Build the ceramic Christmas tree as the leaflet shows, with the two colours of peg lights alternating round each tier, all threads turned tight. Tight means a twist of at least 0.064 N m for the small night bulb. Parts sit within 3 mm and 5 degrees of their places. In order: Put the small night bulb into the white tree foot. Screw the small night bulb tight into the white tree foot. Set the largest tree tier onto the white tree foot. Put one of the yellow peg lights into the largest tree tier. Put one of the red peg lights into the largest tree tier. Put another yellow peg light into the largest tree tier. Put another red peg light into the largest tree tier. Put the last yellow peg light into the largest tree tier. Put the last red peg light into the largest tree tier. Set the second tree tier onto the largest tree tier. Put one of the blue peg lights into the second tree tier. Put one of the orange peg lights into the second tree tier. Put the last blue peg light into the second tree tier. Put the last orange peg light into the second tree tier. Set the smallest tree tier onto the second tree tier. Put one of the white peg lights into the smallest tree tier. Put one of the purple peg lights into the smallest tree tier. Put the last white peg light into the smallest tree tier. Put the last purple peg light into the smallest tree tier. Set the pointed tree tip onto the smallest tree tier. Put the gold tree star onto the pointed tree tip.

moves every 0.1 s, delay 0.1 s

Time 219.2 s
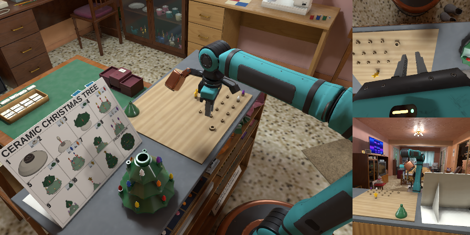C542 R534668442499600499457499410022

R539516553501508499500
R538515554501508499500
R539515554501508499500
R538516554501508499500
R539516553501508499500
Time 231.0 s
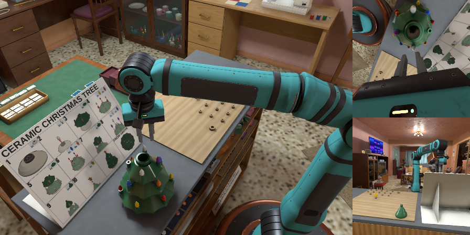C542 R479650393500600500402500481022

R540511545500493500500
R543513548500492500500
R543514550501492500500
R544514550501492500500
R543514550501493500500
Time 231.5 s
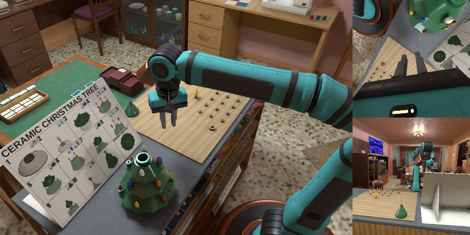C542 R495655411499600499404499471022

R543515549501493500500
R543514549501493499500
R544514549501492499500
R544514550501492499500
R544514550501492500500
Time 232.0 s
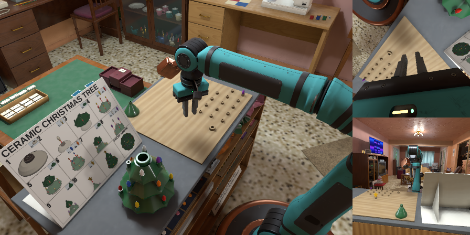C542 R516662434500600499409499459022

R543514550502493500500
R543515550502493500500
R543515549501492499500
R543514549501492499500
R544514550501492499500
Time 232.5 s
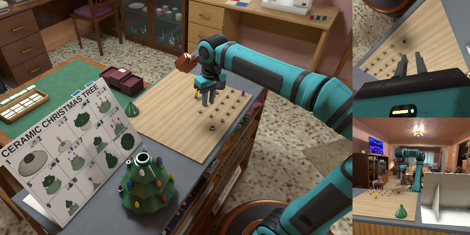C542 R535669455499600499414499449022

R544514550501493499500
R544515550501492499500
R543515549501492499500
R543515550501492500500
R543514550501493500500
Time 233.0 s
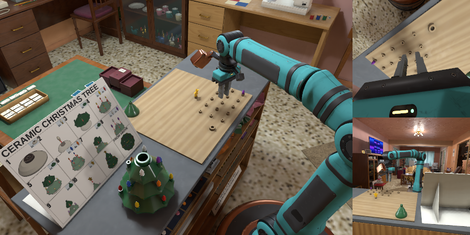C542 R554675476499600499421499439022

R543514550501493499500
R543514549501492499500
R543515549500492499500
R542514548500493499500
R539514545501493499500
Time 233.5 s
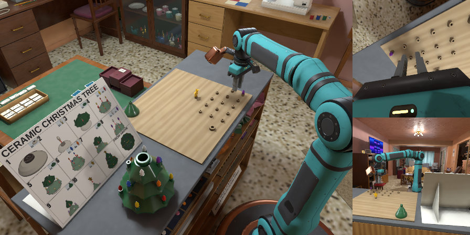C542 R572682498499600499428499431022

R532517536501494499500
R523520525
R513519514501498500500
R506515506
R502508501
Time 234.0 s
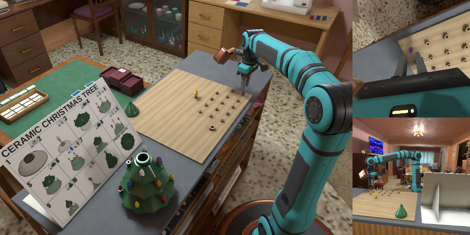C542 R582690508500600500432499427022

hold
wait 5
R500499498
hold
hold
hold
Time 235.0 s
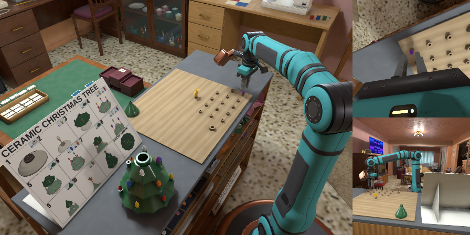C542 R582691508500600500432500427022

R500502499
R500507498
R500512498
R500515498
R500513499
R501510499
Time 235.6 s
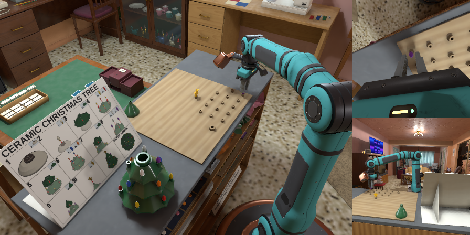C542 R582695508500600500432500427022

R501505499
hold
hold
R500499499500500500487
hold
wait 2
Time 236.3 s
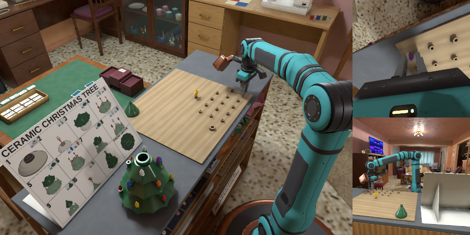C542 R582698508500600500432500427022

hold
hold
R501498499500500500496
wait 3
R500491499
R499483498
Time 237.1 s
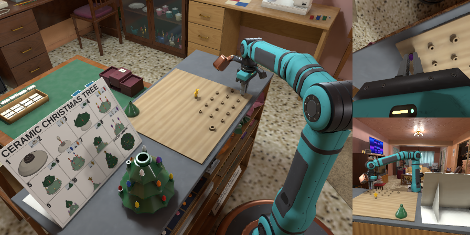C542 R582698508500600500432500427011

R495469493500499500500
R489461485500498500500
R477462472500496500500
R467470459500495500500
R460478452500494500500
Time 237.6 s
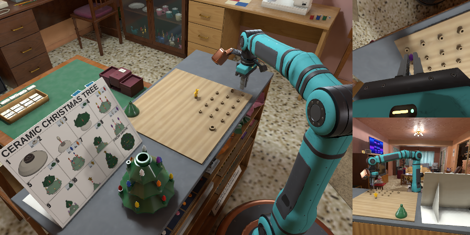C542 R577685502500600500434500425011

R458480449500493500500
R457482449500493501500
R457482449499493501500
R457483449499493501500
R457482448499493501500
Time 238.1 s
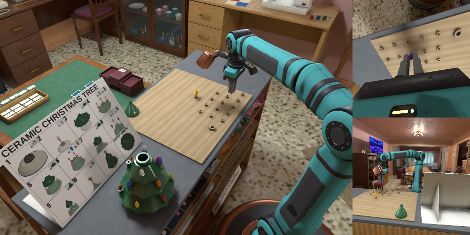C542 R557677481501600500442501418011

R457482448500493501500
R457482448500493501500
R457483449500493501500
R457483449499493501500
R457483449499493501500
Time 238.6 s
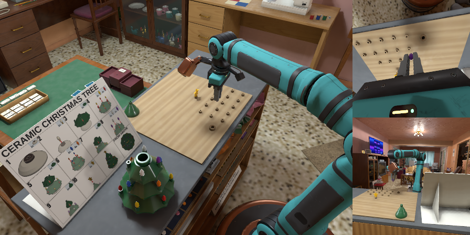C542 R538670460501600501451501413011

R457482449499493501500
R457483449499493501500
R457482449499493501500
R457483449499493501500
R457483449499493500500
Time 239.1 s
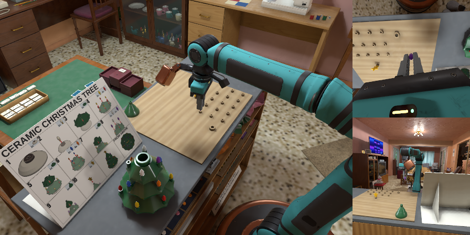C542 R519662438500600501461501408011

R456483449499493500500
R456482449499493501500
R456483449499493501500
R457482449499493501500
R457483449499493500500
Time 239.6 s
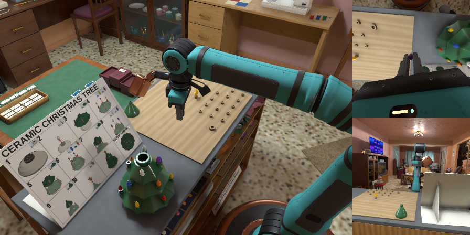C542 R499655417501600501471501404011

R457483449499493501500
R456483449499493501500
R456483449499493501500
R456483448499493500500
R457484449499493500500
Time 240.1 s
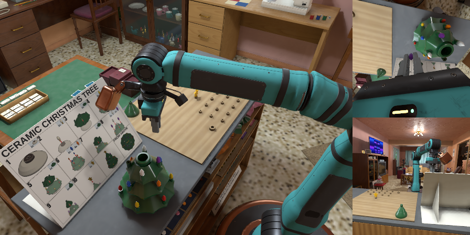C542 R480648396500600501482501402011

R460492453499494500500
R465502459499495501500
R474516470499496501500
R484525481
R493526491
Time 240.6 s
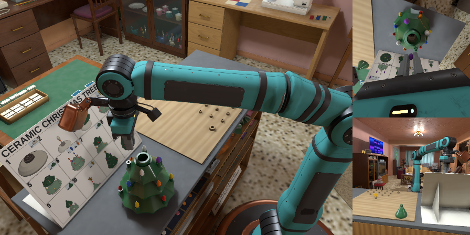C542 R464648378500600500490500401011

R498519497
R500510499500500500500
hold
hold
hold
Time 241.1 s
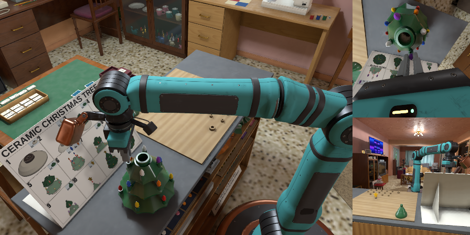C542 R463655377500600500490500400011

hold
hold
hold
R502499502
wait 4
R501502500
R500505500
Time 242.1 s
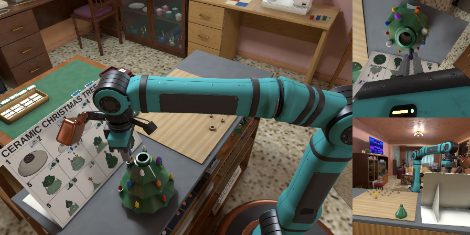C542 R463655377500600500490500400011

R500507500
R501508500
R501507500
R501506500
R501503500
